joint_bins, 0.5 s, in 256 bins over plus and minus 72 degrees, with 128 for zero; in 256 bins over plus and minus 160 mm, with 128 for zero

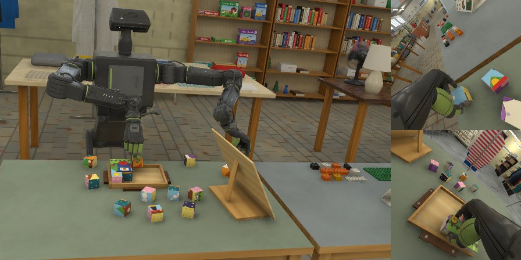R joints 90 18 -102 106 49 -81 100, 486 1 65, 2 3 -100, 100 -8 1, 22, tips 15 20 124, 15 71 125, 7 43 69, -10 41 61, -21 40 55. L joints 98 64 -115 99 60 -93 124, 459 465 49, -1 0 -100, -6 -100 0, 28, tips 15 -17 125, 15 -76 126, 6 -43 74, -10 -40 66, -21 -39 59. Torso joints 323. Base. Camera 2012 -311 742, -89 32 -33, 30 95 11

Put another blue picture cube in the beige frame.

125 129 123 130 123 130 132 51 128 124 129 128 131 129 128 128 128 128 128 128 128 128 128 127 128 128 128 127 129 129 21 128 123 127 128 134 127 128 128 128 128 128 127 128 128 127 128 128 128 128
